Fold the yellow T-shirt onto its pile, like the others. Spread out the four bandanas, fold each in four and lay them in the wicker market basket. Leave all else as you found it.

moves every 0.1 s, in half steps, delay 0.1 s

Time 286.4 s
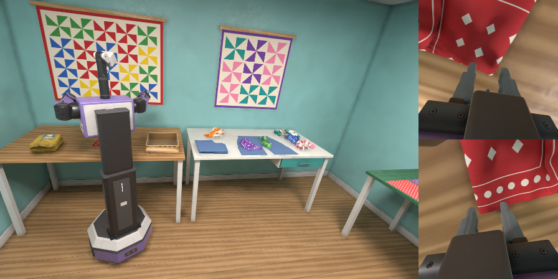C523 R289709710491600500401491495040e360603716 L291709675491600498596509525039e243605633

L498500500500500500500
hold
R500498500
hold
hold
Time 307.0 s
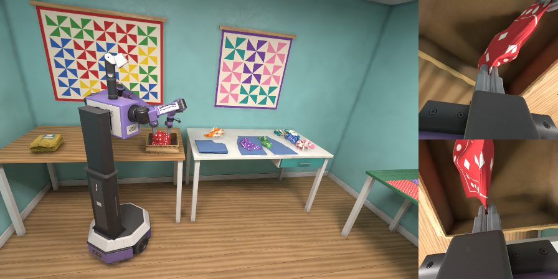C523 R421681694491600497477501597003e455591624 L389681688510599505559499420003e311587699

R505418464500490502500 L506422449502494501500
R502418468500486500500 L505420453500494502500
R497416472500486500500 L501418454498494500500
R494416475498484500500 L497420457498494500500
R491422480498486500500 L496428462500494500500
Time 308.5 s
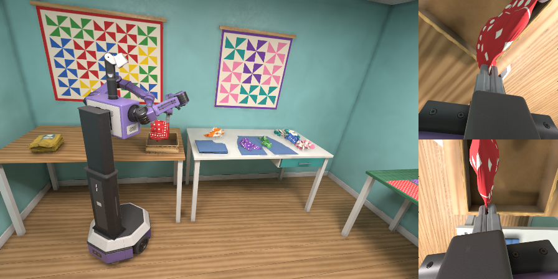C523 R419650684491599496462500592003e458577611 L390651671508599507566499425003e309572693

R500500500 B500500502
B500500509
B500500519
B500500530
L496498501 B500500540
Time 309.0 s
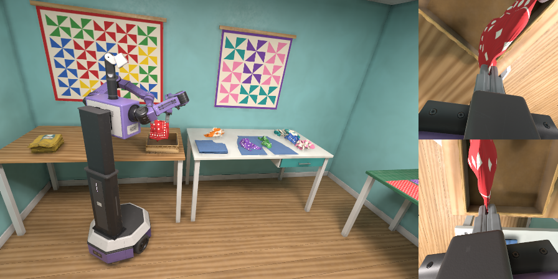C523 R418650686491599496459500591003e457577614 L388651672508599507568500426003e307572693

R497500503500498500500 B500500549
B500500557
B500500563
R498498500 L498500500 B500500569
B500500575
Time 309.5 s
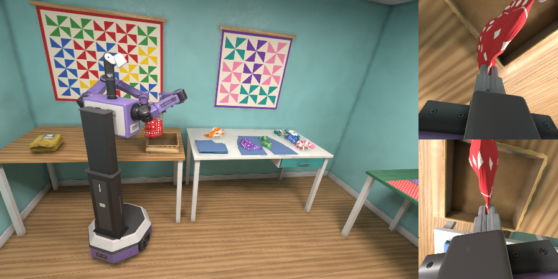C523 R399650699491599494443500582003e451577636 L373650681507599508580500439003e289572686

B500500580
B500500583
B500500585
L498500499 B500500585
L498500499500498502500 B500500585
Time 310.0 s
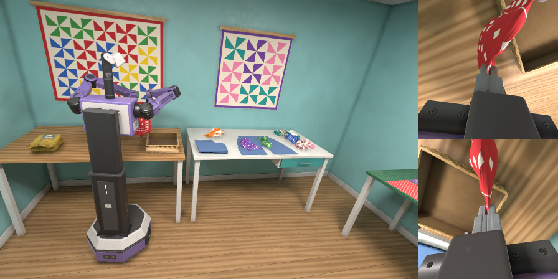C523 R366650713493599492422500563003e434577667 L346651688504599510593499464003e264572670

B500500583
L500498498 B500500581
B500500577
B500500572
B500500565
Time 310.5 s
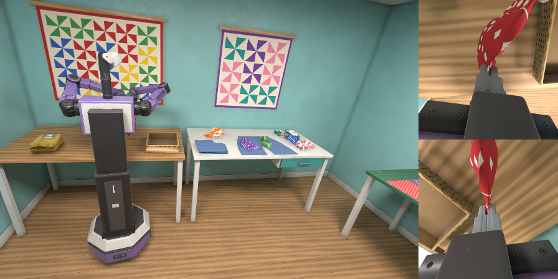C523 R329650717496599490407500537003e408577693 L317651688500599510600500494003e245572646

L502500500 B500500558
L502500500500500500500 B500500550
B500500542
R502500501 L502500500 B500500533
B500500523
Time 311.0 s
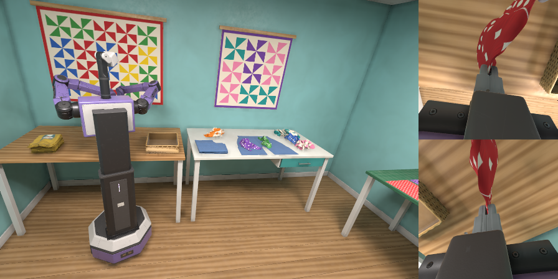C523 R304650714498599490402500518003e386577706 L298651682499599510599500514003e236572627

R504500501 L502500500500500500500 B500500513
L504498501
hold
hold
L500500498
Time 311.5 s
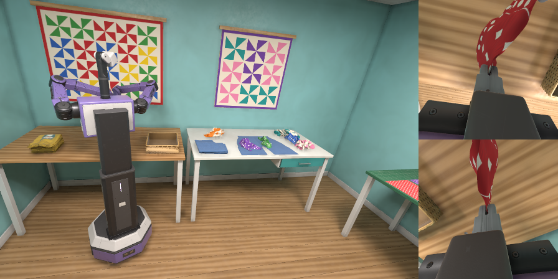C523 R299650712499599490401500513003e381577708 L295650681498599510598500518003e235572623

hold
hold
hold
hold
L500500500500500500500
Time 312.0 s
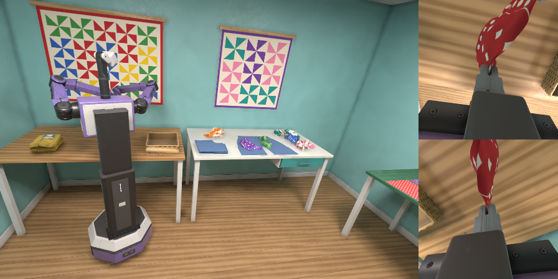C523 R299650712499599490401500513003e381577708 L295651681498599510598500518003e235572623

hold
hold
hold
hold
hold
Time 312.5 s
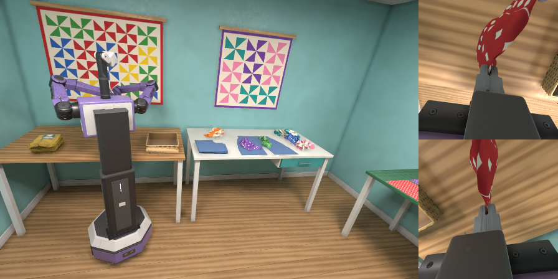C523 R299650712499599490401500513003e381577708 L295651681498599510598500517003e234572623

hold
hold
hold
hold
hold
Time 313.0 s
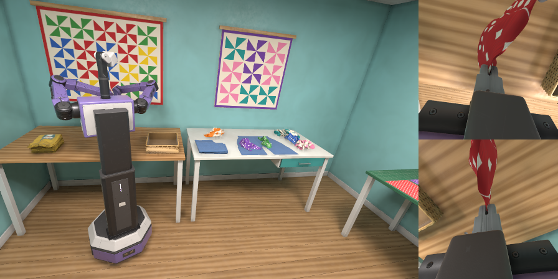C523 R299650712499599490401500513003e381577708 L295651681498599510598500517003e234572623

hold
hold
hold
hold
hold
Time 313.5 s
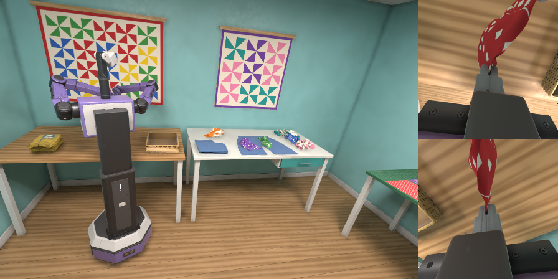C523 R299650712499599490401500513003e381577708 L295651681498599510598500517003e234572623

hold
hold
hold
hold
hold
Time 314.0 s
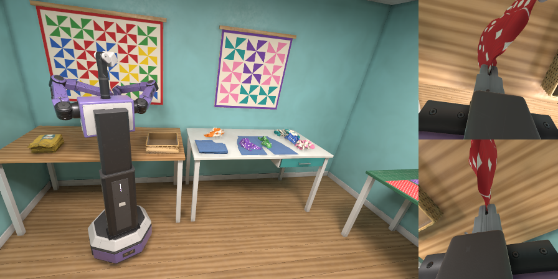C523 R299650712499599490401500513003e381577708 L295651681498599510598500517003e234572623

hold
hold
hold
R491500496500498500500 L495500495
R479500491500496500500 L489500490500498500500
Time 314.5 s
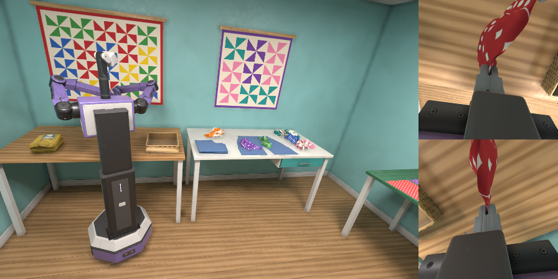C523 R299650712499599490401500513003e381577708 L295651681498599510598500517003e234572623

R463502485500492500500 L480502485
R449504480500488500500 L470504479500496500500
R434510475500484500500 L461508475500496500500
R425514472500482500500 L453514471500494500500
R418522471500480500500 L447520470498494500500
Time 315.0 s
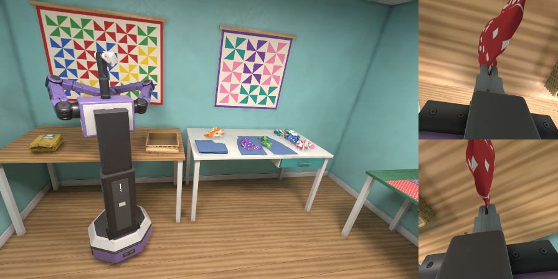C523 R289651709500599490400500505003e373577708 L289652677498599511598500519003e230572619

R418526471500480500500 L445526471498492500500
R419532473500478502500 L442530474498492500500
R422536477500478502500 L440536476500492500500
R423542480500482502500 L437540481
R425546482500486500500 L436546483500496498500
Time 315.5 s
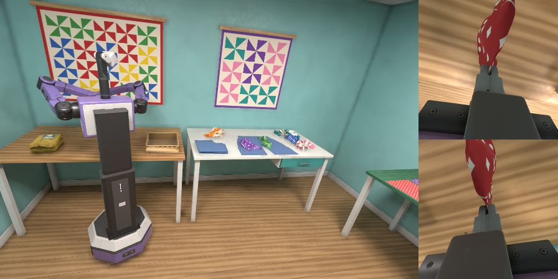C523 R271658703502599489401500489003e354581706 L277658671498599510597500525003e222574612

R430554485501492498500 L436552485501498498500
R437560487501496498500 L439560487
R450570492 L452570490
R470576495500500502500 L469578491
R500578502500500508500 L500580498498498507500
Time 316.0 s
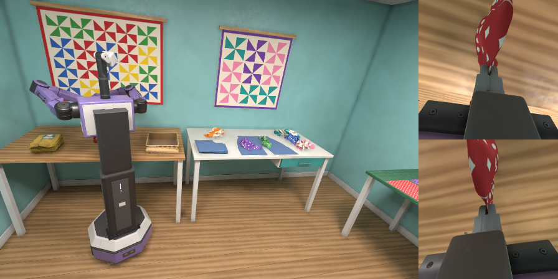C523 R257671700504599490401502485003e336590701 L264671668499599511597498526003e214580605

R527576508498502515500 L526576506495498514500
R546572511499502519500 L548572510496498517500
R556570510496502517500 L557568512496498517500
R561566511498502515500 L563564511498498515500
R563562511497502513500 L565562510497498513500
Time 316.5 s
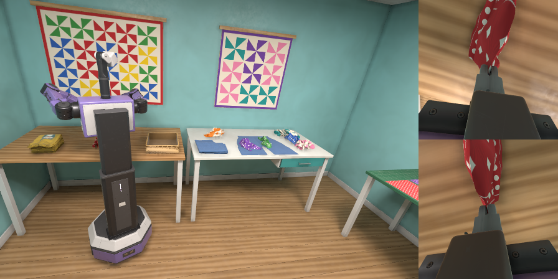C523 R266689701492599488401491486003e346600708 L271689670488599507596510527003e224588622

R563558511499502513500 L566558510497498511500
R565556512499500513500 L569556511497498511500
R567556514499500511500 L571556513498500509500
R569558513 L572556515500500508500
R569556513500500506500 L571556513500500506500
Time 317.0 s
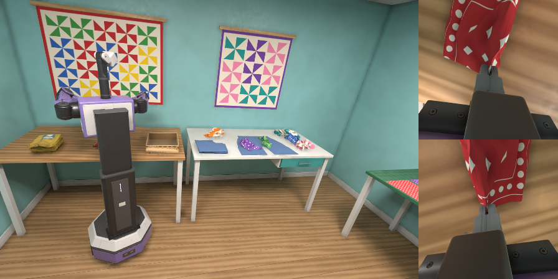C523 R280702704484598487403482487003e361606713 L286702673480598505595518527003e240597636

R567556512499500504500 L569554513499498504500
R561550511499502504500 L565548510
R554542509 L556540510500500502500
R541532508500500502500 L545530507500500502500
R531520507 L533522506
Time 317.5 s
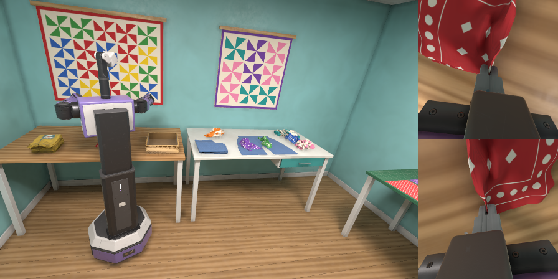C523 R292712706481597487403480488003e370609714 L298712675478597504594521527003e251606641

R517512502 L519512503
hold
hold
R500500500
hold
R500500500500500500517 L500500500500500500516
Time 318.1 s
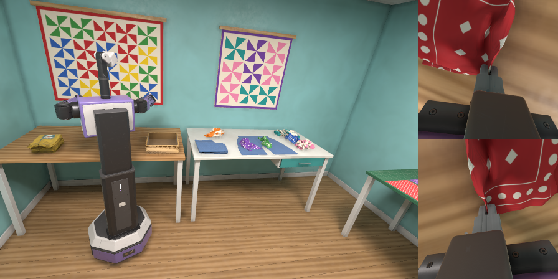C523 R295714707481597487403479487003e373610714 L301714675477597504594521527003e256609642

R500498500
R498496500 L500498500
L500496500
R500496500
L500496500
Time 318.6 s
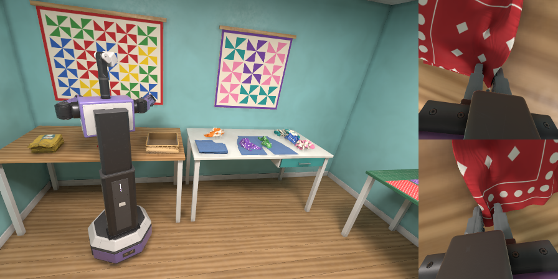C523 R295714707481597487403479487020e373610714 L302714675477597504594521527019e256609642

hold
hold
hold
R509490502501502498504 L508492498499500496504
R516480504504504493508 L516482496499500490508
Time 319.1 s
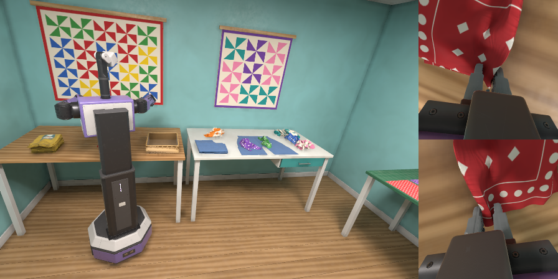C523 R295713707481597487403479487020e373610714 L302713676477597504594521527019e255608642

R520468505507508488500 L521468493498494486500
R516462506509512485500 L520462489500484484500
R509462504507516486500 L513460486498474486500
R500466502505516488500 L505464486501468487500
R492470502504516491500 L498466486501464489500
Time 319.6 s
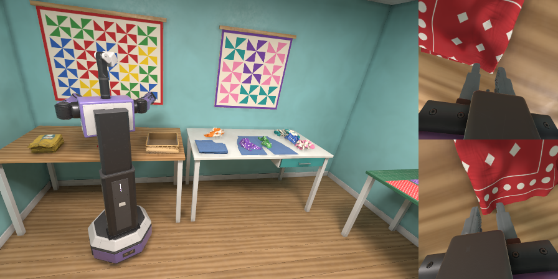C523 R299706708489599493401488494028e373603714 L305706674487599502592511537027e249605640

R484472502504516491500 L494470483501462489500
R473476501504516491500 L487472483499462490500
R465478499504516491500 L479476483499462490500
R452482498504516491500 L470480481500464492500
R445486495504516491500 L462484481502464491500
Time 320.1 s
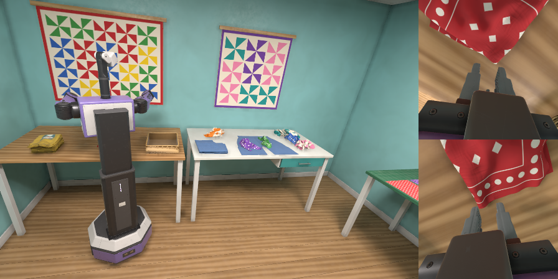C523 R294701708495600497400495506028e365600713 L303700670495600500579504562027e239604636

R443490494504514493500 L461490483500470492500
R449494492503512495500 L464494487500474494500
R457498494501508498500 L470498489499482496500
R470498497501506498500 L479500491500488498500
R484500500 L488500495
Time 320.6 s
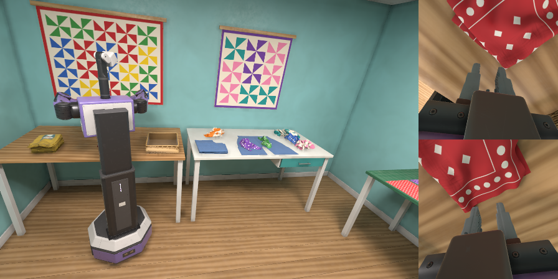C523 R283699707499600499401500515028e355601711 L296698667499600500565500576027e231603631

R494500500
hold
L500500500
hold
L498498500500498500500
R498500499500502500500 L489496497500492500500
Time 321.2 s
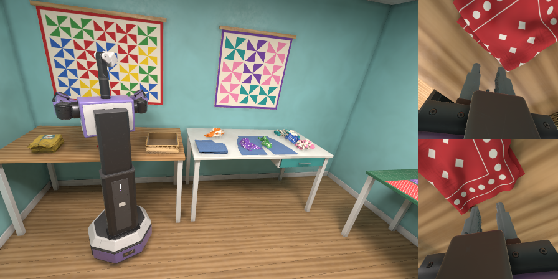C523 R281699707500600500401500516028e353601711 L294698666500600500563500578027e230603630

R494502500500504500500 L476492496500484500500
R489502497500508500500 L456486490500474500500
R484504496500512500500 L442482490500466500500
R482506494500514500500 L433480486500460500500
R483508496500514500500 L431482487500458500500e450492449
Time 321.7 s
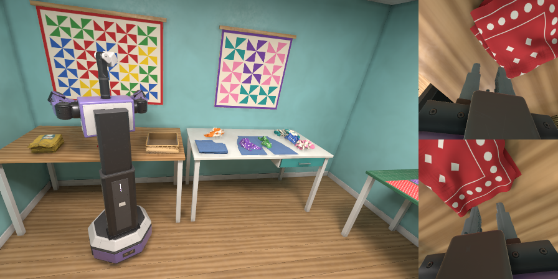C523 R279700707500600500402500522028e352602710 L286695665500600500549500587027e225602626

R484508496500514500500 L430482485500458500500e451496444
R484508496502514500500e482500492 L431486487500458500500
R484508494502514500500 L429488487500458500500
R482508494500514500500 L429492487500458500500
R482510494500514500500 L426496486500458500500
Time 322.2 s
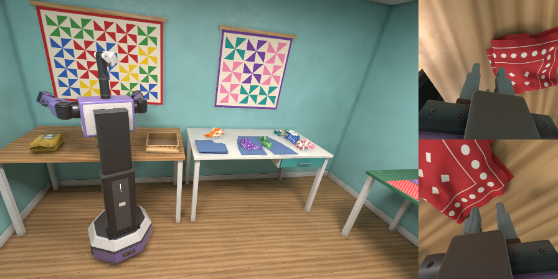C523 R275702706500600500406500533028e347603709 L269692662500600500516500599027e213600611

R484512496500514500500 L427498490500458500500
R483510496500514500500 L424498494500458500500
R484512496500516500500 L423500499500458500500
R482514494500516500500 L420500504498458500500
R484516494500516502500 L421500508498460500500
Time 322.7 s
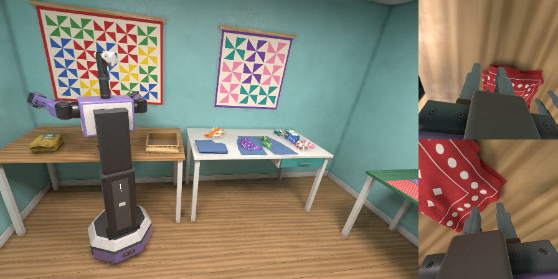C523 R272704705500600500410501543028e344605707 L254692660501600501487499599027e207600602

R483516496500516502500 L420500510498460500500
R484516496500516500500 L419500514500460502500
R484514496500514500500 L425500515500462502500
R487512497500512500500 L435500512500468502500
R489510497 L453500510500476500500
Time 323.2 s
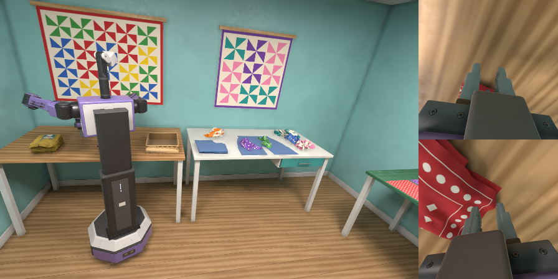C523 R268708704500600500416500554028e340609705 L235692663500600500456500590027e204600594

R493508498500506500500 L465500507500482500500
L481500505
hold
R500500500
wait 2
R500510498
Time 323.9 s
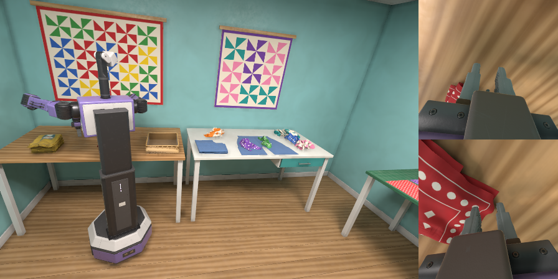C523 R267709703500600500417500556028e339611704 L231692664500600500449500586027e204601593

R498522499500500500497
R498530499
R496530499
R496524499
R498518500
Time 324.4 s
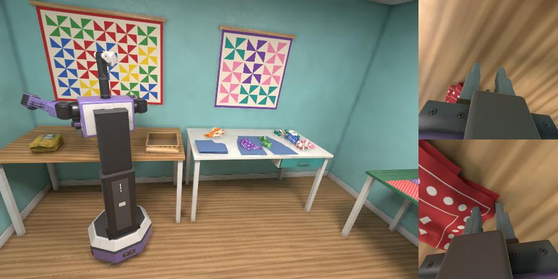C523 R266713703500600500417500556025e337614703 L231692664500600500449500586027e204601593

R500512500
hold
hold
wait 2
R500502500
R500504500
